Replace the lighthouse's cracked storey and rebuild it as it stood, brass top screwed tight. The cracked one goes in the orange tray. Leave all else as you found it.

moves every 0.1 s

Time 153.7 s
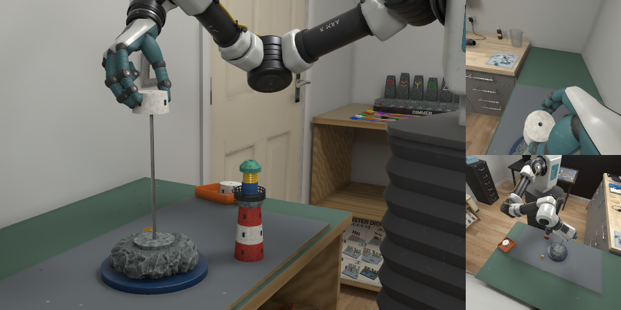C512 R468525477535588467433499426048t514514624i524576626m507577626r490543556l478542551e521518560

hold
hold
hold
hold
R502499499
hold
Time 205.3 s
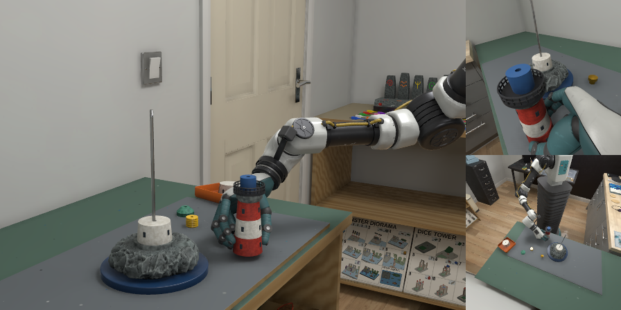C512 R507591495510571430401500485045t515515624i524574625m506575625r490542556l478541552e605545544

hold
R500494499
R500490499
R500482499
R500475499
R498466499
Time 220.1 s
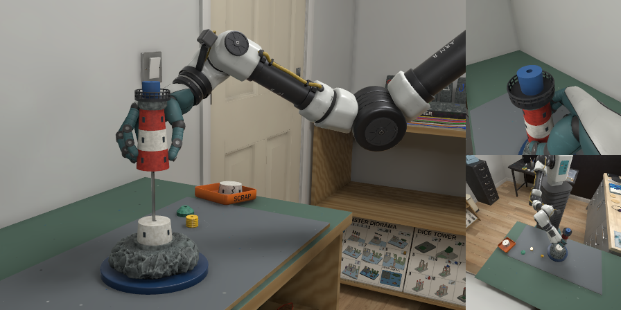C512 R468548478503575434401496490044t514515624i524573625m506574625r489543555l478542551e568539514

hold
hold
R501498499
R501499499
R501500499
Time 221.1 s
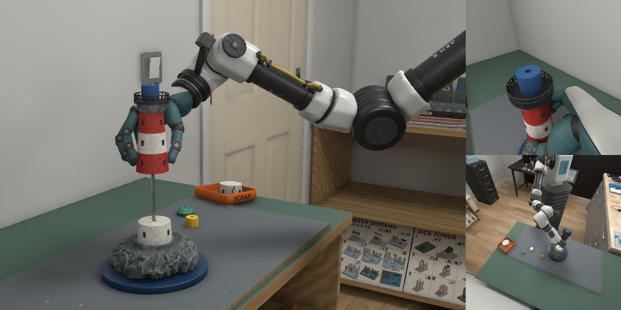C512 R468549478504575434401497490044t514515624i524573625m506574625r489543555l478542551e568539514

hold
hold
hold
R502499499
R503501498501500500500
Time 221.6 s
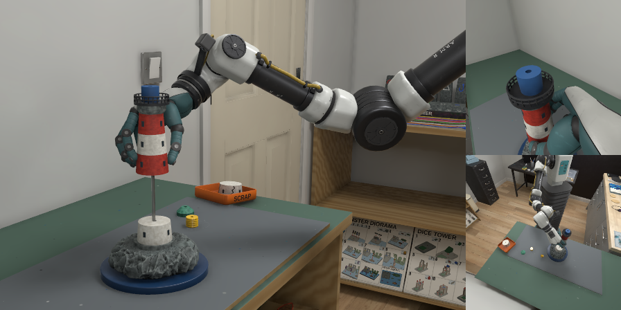C512 R468550478504575434401497490044t515515624i523573625m506574625r489543555l478542551e568539514

R502502498
R502502499
hold
R502500500
R502499499500500501500
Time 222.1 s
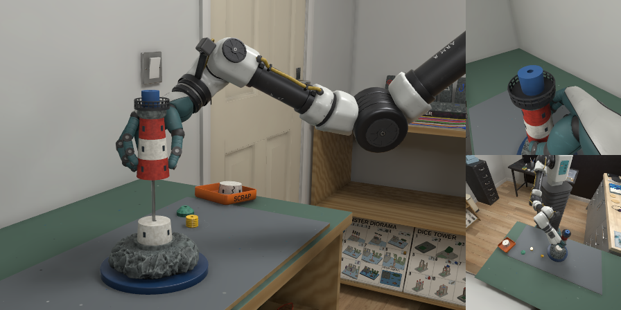C512 R468551478504575434401497490044t515515624i523573625m506574625r489543555l478542551e568540514

R502500499
hold
R502499500
hold
R502499500500500501500
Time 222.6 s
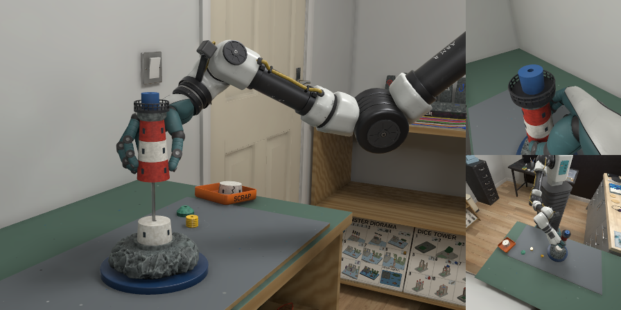C512 R468552478504575434401496490044t515515624i523573625m506574625r489543555l478542551e569540514

R502499499
hold
R502498499
R502499499
R502499499
R502499499
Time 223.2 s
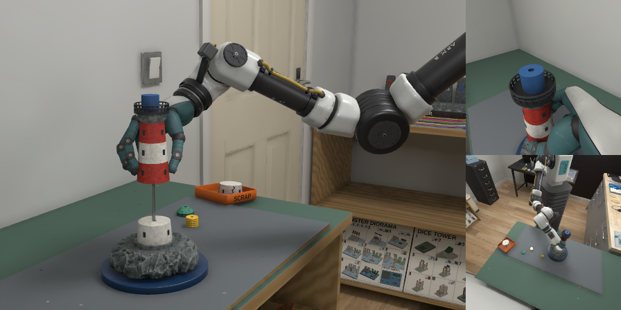C512 R468553478503575434401496490044t515515624i523574625m506575625r489543555l478542551e569540514

R502499499
R502499499
R502499499
hold
Rt500513498
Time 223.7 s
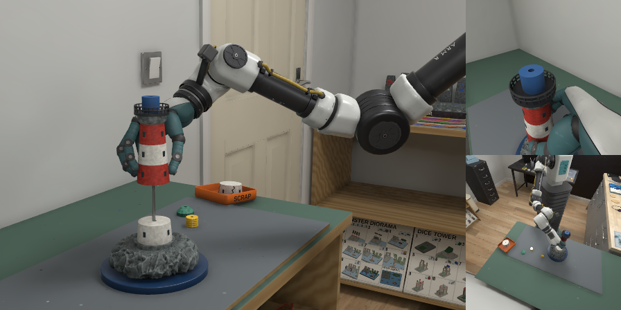C512 R468554478503575434401496490044t515515624i523574625m506575625r489543555l478542551e569541514

hold
hold
R502499500
R501501500
R501503500
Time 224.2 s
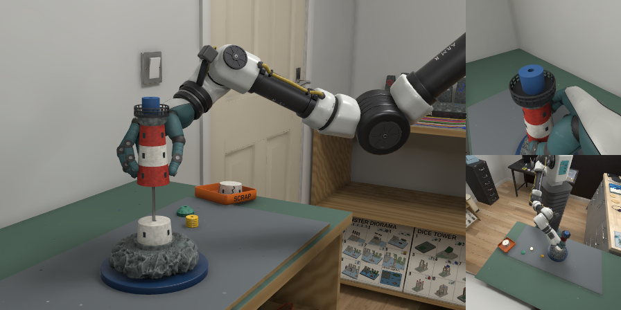C512 R468554478503575434401496490044t514515624i523574625m506575625r489543555l478542551e569541514

R501503499
R501504499500500499500
R501506499
R501509500
R502512500
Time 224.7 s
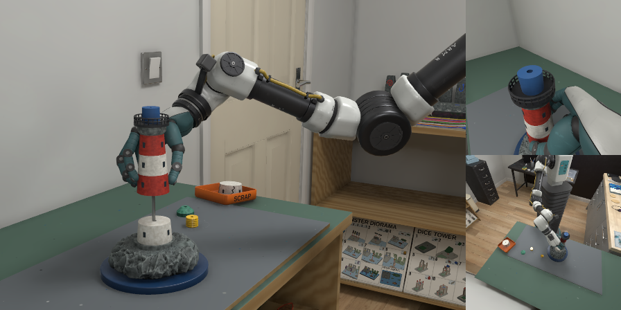C512 R468558478504575434401497490044t514515624i523574625m506575625r489543555l478542551e570541513

R502512499
R502512499
R501513499
R501513499
R501511499
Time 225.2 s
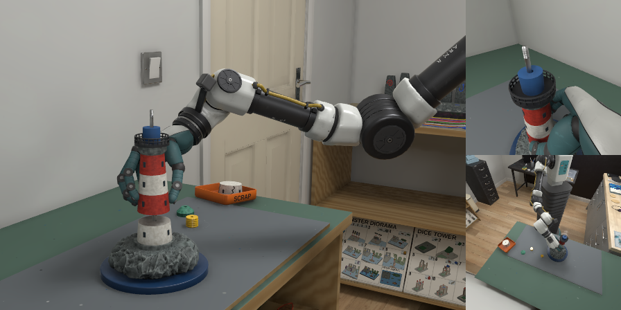C512 R468567478504575434401497490044t514515624i523574625m506575625r489543555l478542551e571542512

R502509500
R502506500
R502504500
hold
hold
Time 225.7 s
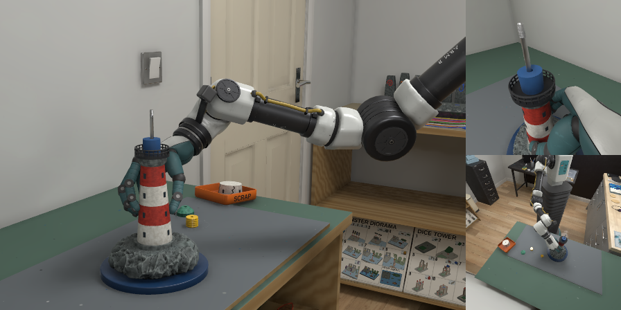C512 R468570478504575434401497490044t514515624i523574625m506575625r489543555l478542551e571543512

R501499499t501510499i499495499m500494499
Rt500503500i500498500m500498500
Rt500499500i500501500m500501500
Rt500497500i500503500m500503500
Rt500495500i500505500m500505500
Rt500489500i500513500m500513500r500498504l501498503
Rt500493500i500511500m500510500r500499503l501497505
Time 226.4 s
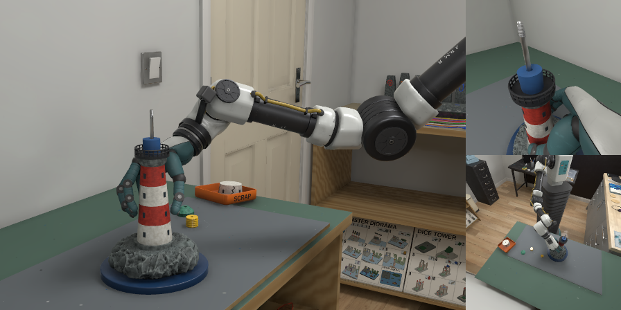C512 R468571478504575434401497490056t514509624i524580625m506581626r490542556l478542551e571543512

Rt500497500r500498507l500499503
Rr500499504l500499505
Rt501501500
Rr500500502l501499504
Rr500500502
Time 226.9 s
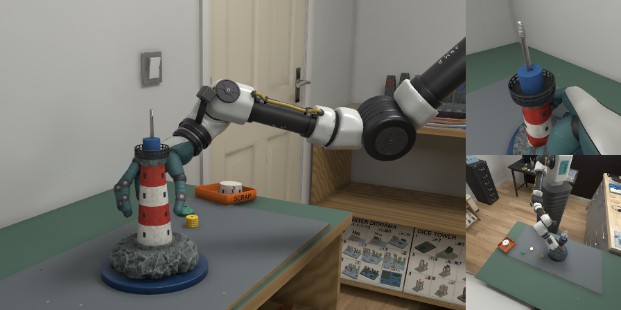C512 R468571478504575434401497490066t515506624i523587625m506587626r490540563l478539559e571543512

hold
Rr500500502
Rr500500502
hold
R501498501
R501497508
R500496517
R498495532
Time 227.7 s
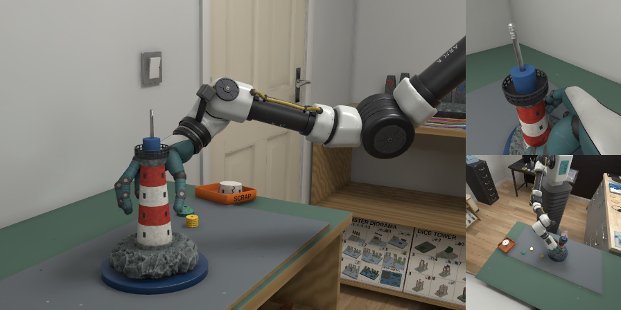C512 R468570481504575434401497490066t515506624i523587625m506587626r490540566l479539559e571542514

R498495544502500501500
R503498554512498502500
R510504556522495503500
R518509555529493504500
R523513552531493504500
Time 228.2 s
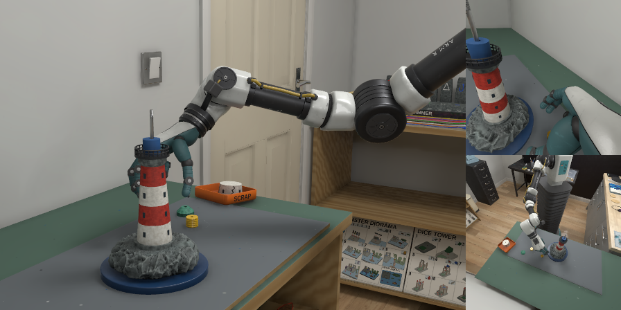C512 R470573509504590456401496484066t515506624i523587625m506587626r490540566l479539559e572537527

R525517549531493504500
R524517544528493504500
R519513534522495503500
R512507521514497502500
R506502509
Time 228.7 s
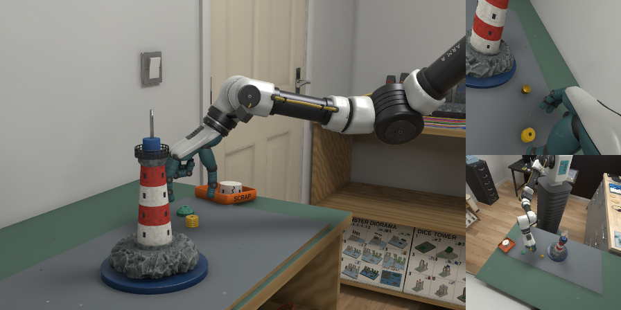C512 R480581531500600498404500473066t515506624i523587625m506587626r490540566l479539559e583540535

R503500502502499500500
hold
hold
R500505498t500505500i500494500m500495500
R500513498
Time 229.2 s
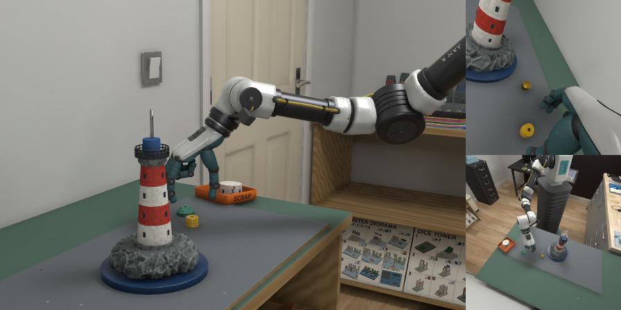C512 R481582532500600500404500472065t515507624i523586625m506587626r490540566l479539559e583540535

R500521498t500505500m500495500
R500524498t500505500i500495500m500495500
R501521498m500495500
R501514499t500499500i501500500m500499500
R501506500t500504500i500498500m500497499
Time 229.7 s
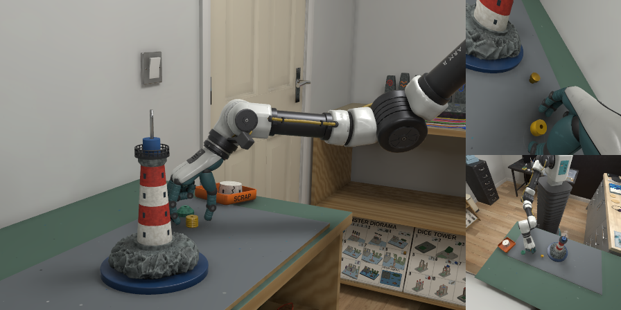C512 R480593532500600500404500472051t515513624i524579625m506579626r490540566l479539559e583543531

R501501499t500502500i500499500m500499500
Rt500505500i500497500m500497499
Rt500501500i500499500m501500500
Rt500504500i500495500m500495500
R501498500t500504500i500495500
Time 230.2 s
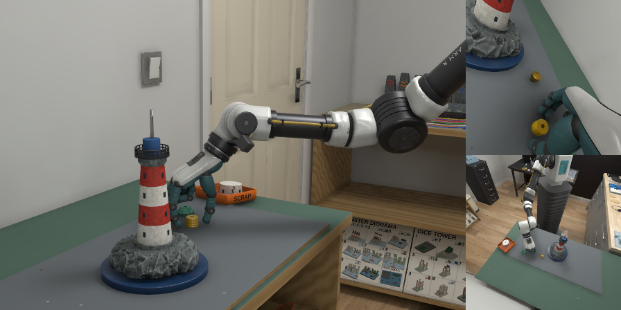C512 R480594531500600500404500472043t515518624i524575625m506575625r490540566l479539559e583543530

R501497500t500504500i500495500m500495500
Rt499504500i500495500m500495500
Rt499504500i500495500m500495500
Rt500504500i500495500m500495500
Rt500504500i500495500m500495500
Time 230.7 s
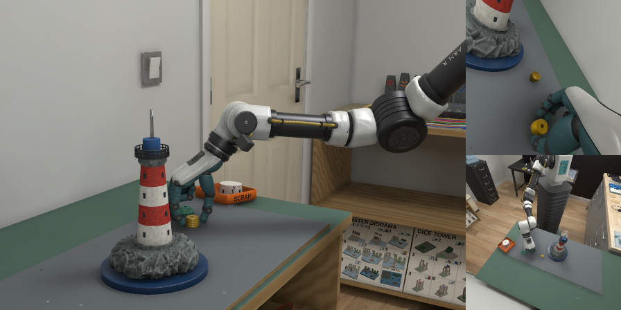C512 R480594532500600500404500472029t515523624i524567625m506568625r490540566l479539559e583543530

Rt500505500i500495500m500495500
Rt500505500i500495500m500495500
Rt500505500i500495500m500495500
Rt500501500i500495500m500498500
Rt500503499i500499499m500499499
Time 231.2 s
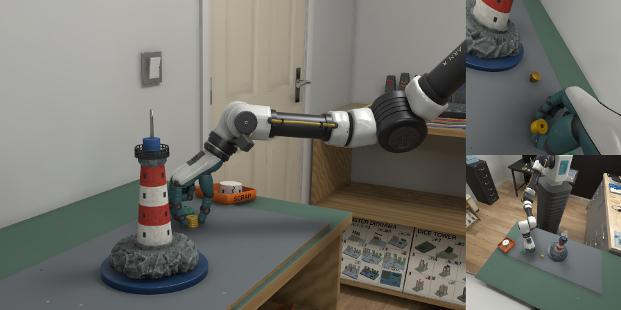C512 R480594532500600500404500472021t515526625i524562626m506563626r490540566l479539559e583543530

Rt501508498i499498499m500497498r500500499l500500499
R501497500t501510498i499498499r500500497l501500497
R501491500
R501483499i499496499m500496499r500500497
R501469497i499495499m500495499r500500497l501501497
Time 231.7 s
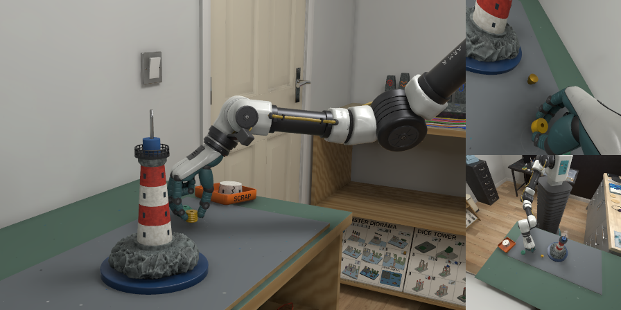C512 R480590532500600500404500472019t515529624i524563625m507563625r490540562l479539556e583543532

R500456494
R499446491t500508498r500500497
R498443488499500500500t500510497m499495498r500501497l500500498
R497442484t501511497i499495498l500500498
R497444480t501512497m500494497r500501497
